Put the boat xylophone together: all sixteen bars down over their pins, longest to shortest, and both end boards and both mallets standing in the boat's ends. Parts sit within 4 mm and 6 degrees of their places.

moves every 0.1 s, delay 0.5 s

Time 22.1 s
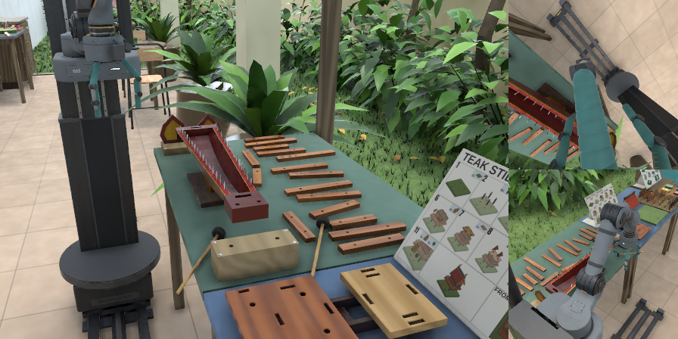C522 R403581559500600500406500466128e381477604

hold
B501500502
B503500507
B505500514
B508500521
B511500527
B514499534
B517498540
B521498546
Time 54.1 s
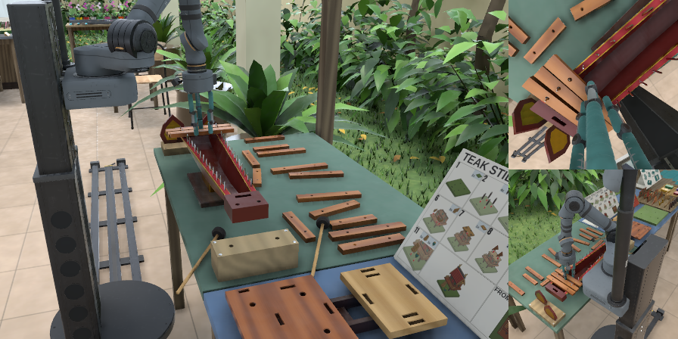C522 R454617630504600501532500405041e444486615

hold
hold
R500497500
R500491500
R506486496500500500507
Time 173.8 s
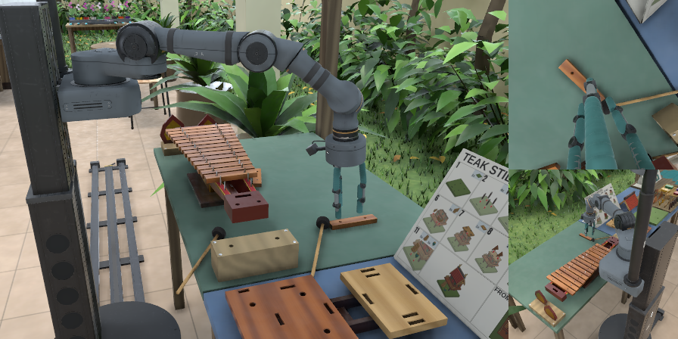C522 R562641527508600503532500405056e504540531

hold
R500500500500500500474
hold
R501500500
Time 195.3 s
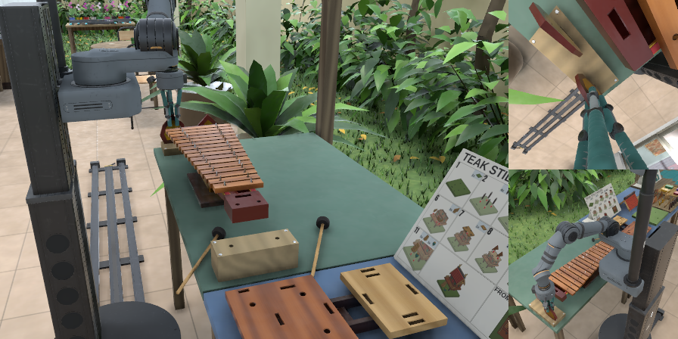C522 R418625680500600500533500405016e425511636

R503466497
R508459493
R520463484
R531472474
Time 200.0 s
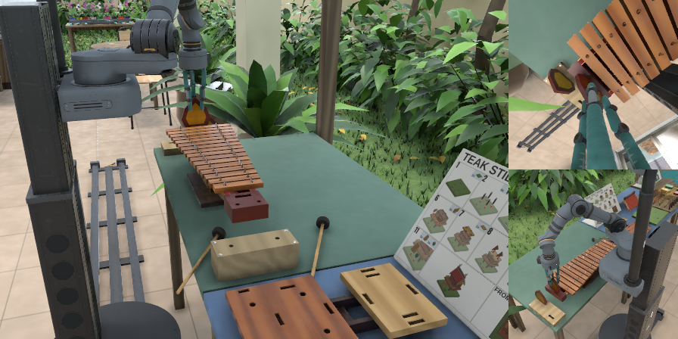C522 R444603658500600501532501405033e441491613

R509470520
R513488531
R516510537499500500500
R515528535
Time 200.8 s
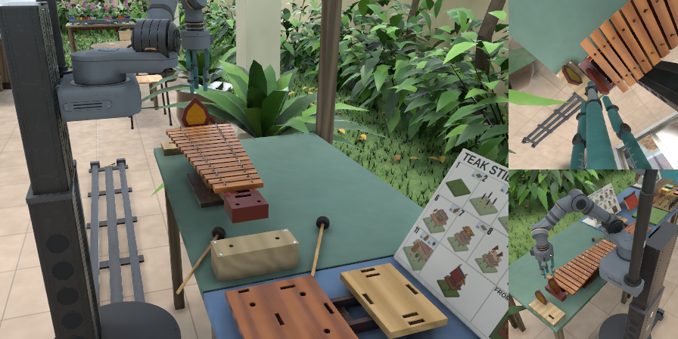C522 R448588668500600501532501405040e443488618

R503519507
R502509503
hold
R500500500500500500500
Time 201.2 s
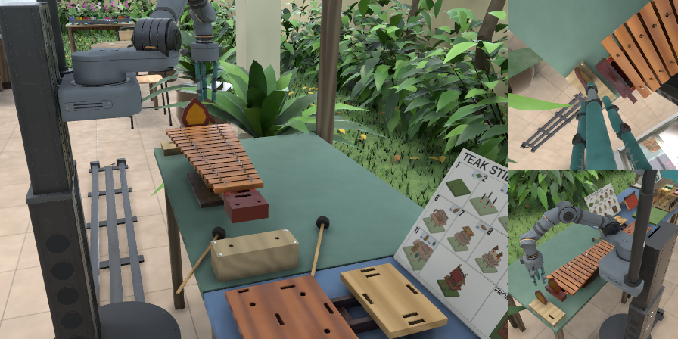C522 R453603679499600499532500405040e446501630

hold
hold
R498504499
R495508497
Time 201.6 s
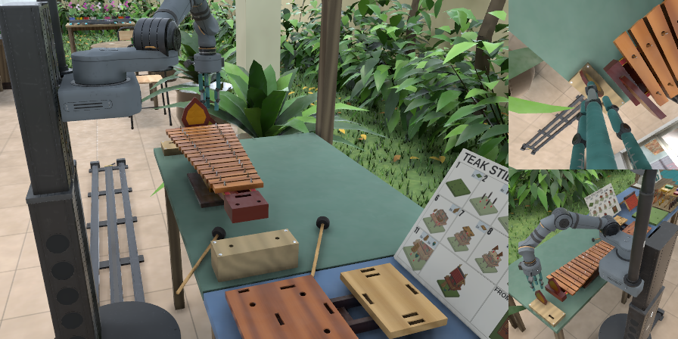C522 R454610682500600500532500405040e446505632

R495515497500499499500
R496522498
R498525498
R499523500
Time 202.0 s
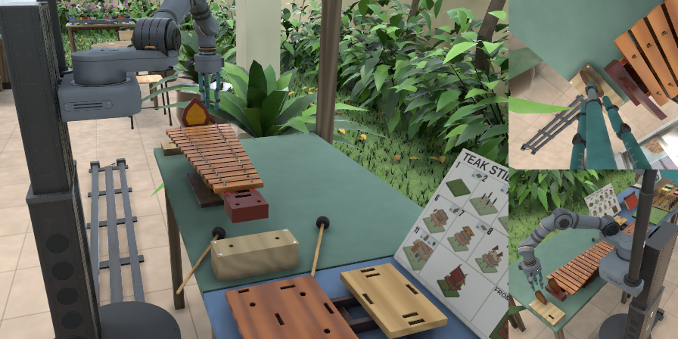C522 R454611682500600500532500405040e446505633

R500518500
R500513500
R500507500
hold
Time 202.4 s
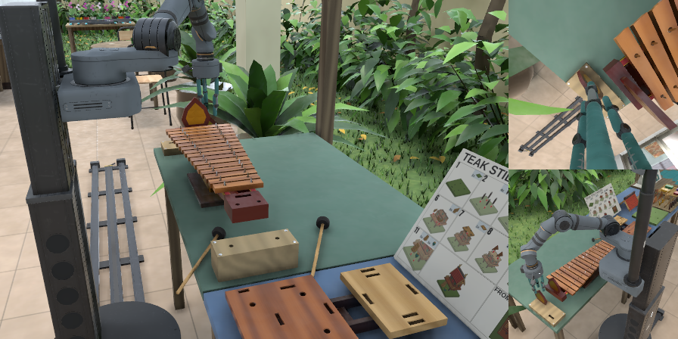C522 R452620681501600500533499406040e445510634

hold
R500499500500500500468
hold
hold
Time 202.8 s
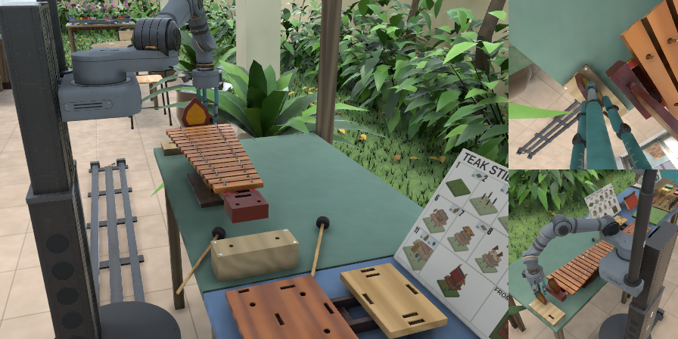C522 R452625681501600500533499406040e446514636

hold
hold
hold
hold
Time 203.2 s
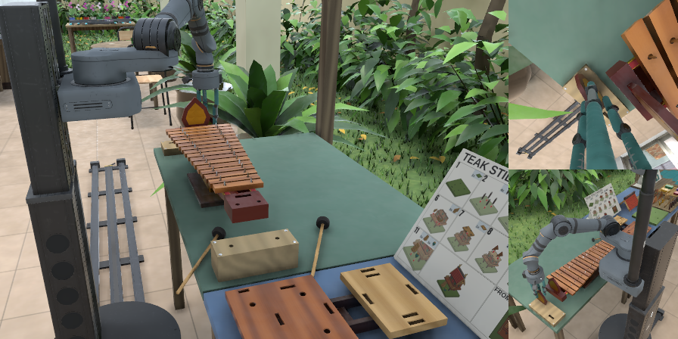C522 R452625681501600500533500406031e446514636

hold
hold
hold
R500495500
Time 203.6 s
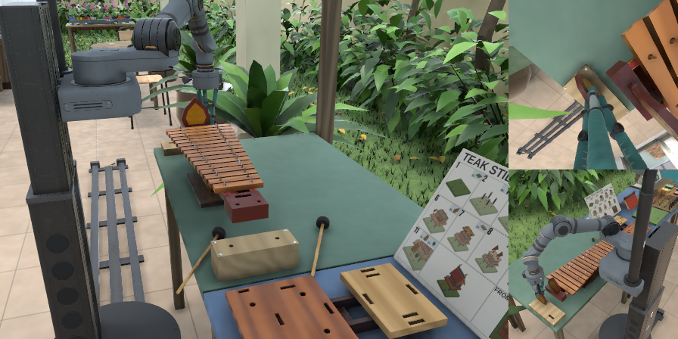C522 R452625681501600500533500406017e446514636

R500490500
R500487500
R500486499
R500481499
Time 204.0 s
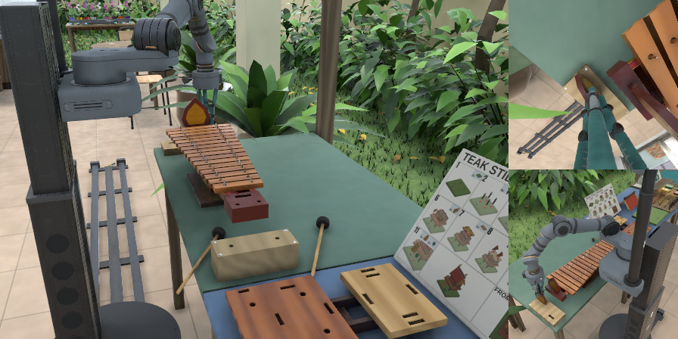C522 R452625681500600500533500406016e446514636

R500474499
R502463498e500480488
R505454496
R512451489
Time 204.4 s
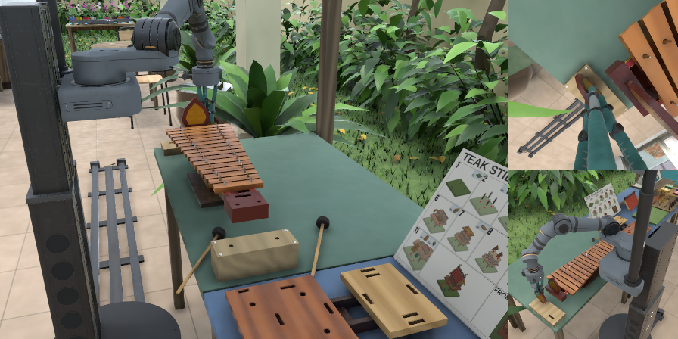C522 R452619681501600500533500406016e445510634

R517453483
R522455479
R524456478
R524456477
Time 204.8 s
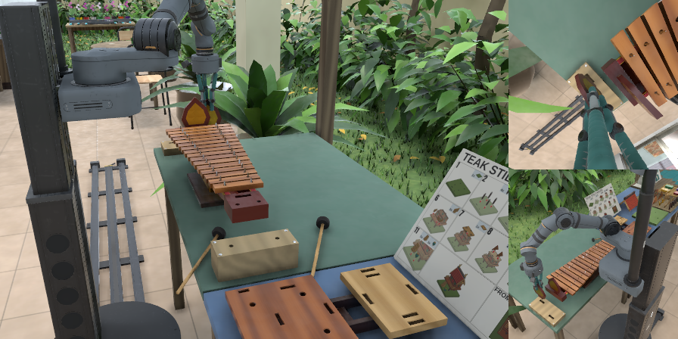C522 R453602679501600501533500406016e445501629

R524457475
R524460471
R524465467
R522471460
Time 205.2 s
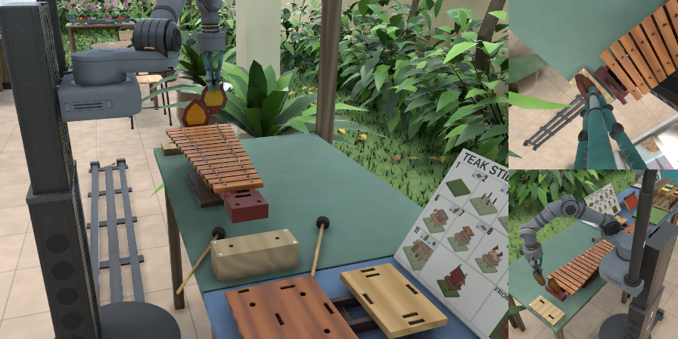C522 R463583671500600501533501406016e449489618

R521477455
R518485451
R516492448
R513497447
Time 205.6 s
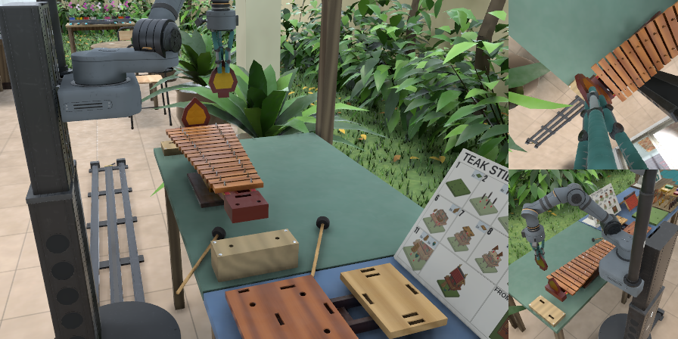C522 R472568660501600501533501406016e452479606

R512499447
R512500446
R512500446
R512500447
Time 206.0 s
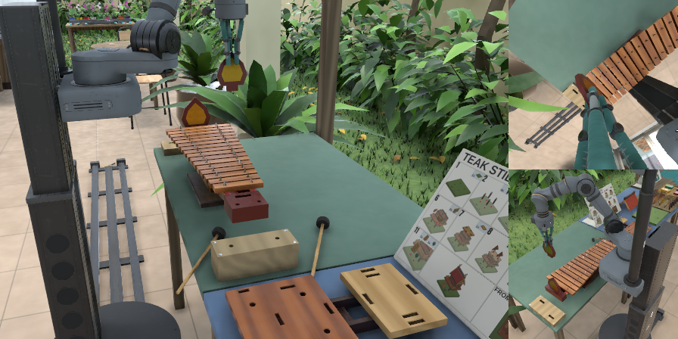C522 R480560640501600501533500406016e453472588

R513500447
R512500447
R512500447
R512500446499501501500
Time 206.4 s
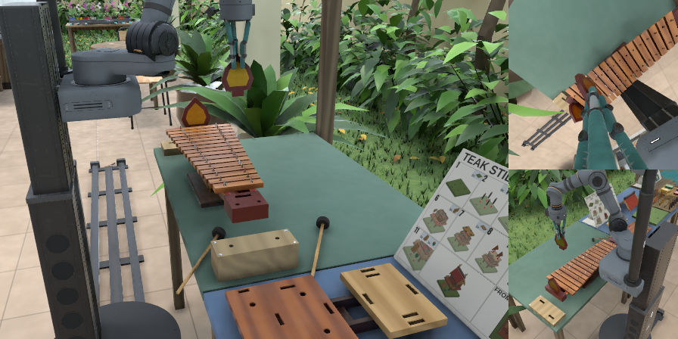C522 R486560616501600501533500406016e452468571

R512500446
R512500447e497501472
R512500447
R511500446
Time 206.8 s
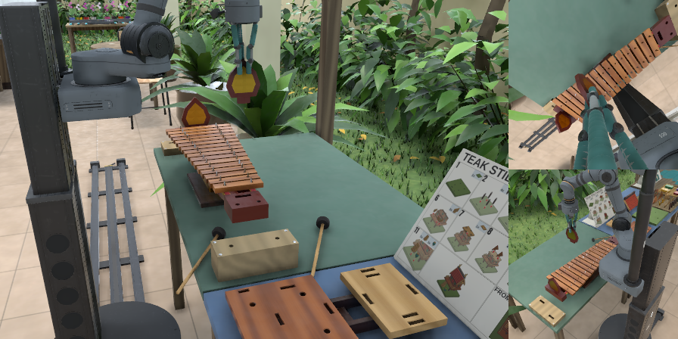C522 R492560593501600501533500406016e450466556

R511502447
R509507448
R506512448
R501518449
